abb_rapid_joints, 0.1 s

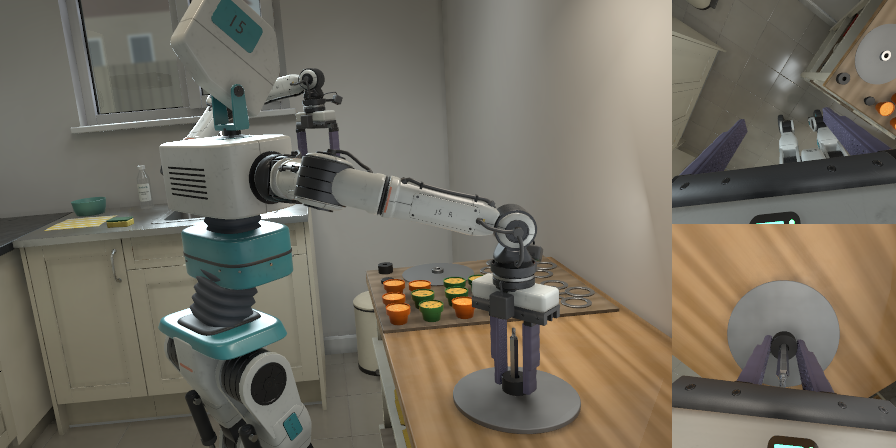R joints 77 123 -99 76 102 -73 -48, 75 -742 896, 0 0 -100, -3 -100 0, 41. L joints 126 27 -99 91 -58 98 -116, 428 104 1166, 0 0 -100, 0 -100 0, 128. Torso joints 384. Base. Camera -697 -1199 1373, 65 73 -22, 73 -68 -8
T_ROB_R: MoveAbsJ [76.5,122.8,-98.7,76.1,102.4,-72.7,-47.5], vmax, fine, tool0;
T_ROB_R: g_MoveTo 40.8;
T_ROB_L: MoveAbsJ [126.2,26.7,-98.6,91.0,-57.8,97.5,-116.0], vmax, fine, tool0;
T_ROB_L: g_MoveTo 128.0;
Set_torso [384.0];
Set_base [0.0,0.0,0.0];

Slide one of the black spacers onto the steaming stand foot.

T_ROB_R: MoveAbsJ [77.1,122.2,-100.4,75.7,102.5,-71.3,-47.6], vmax, fine, tool0;
T_ROB_R: g_MoveTo 35.2;
T_ROB_L: MoveAbsJ [126.1,26.6,-98.6,90.9,-57.8,97.5,-116.0], vmax, fine, tool0;
Set_base [-0.3,0.0,0.0];
